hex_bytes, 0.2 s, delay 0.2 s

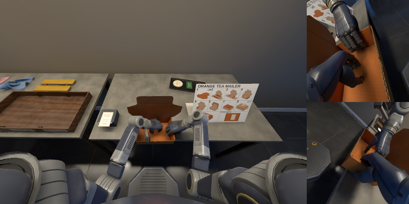R 138 699 267, -4 100 -1, -100 -4 -3, 15, tips 16 45 123, 22 75 126, 3 74 126, -12 78 122, -28 90 109. L 17 708 290, 0 100 0, -93 0 -37, 32, tips 14 -22 124, 21 -69 125, 4 -69 125, -12 -71 121, -28 -72 109. Base. Head 0 52. Camera 1526, 0 78 62, 100 0 0

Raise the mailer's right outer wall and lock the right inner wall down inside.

800800800800800800FFF81A8457BF8037D58098007A380C800800800800800800800800800800800800A8980A7F08088027F4806800800800800800800800800800800800800800800
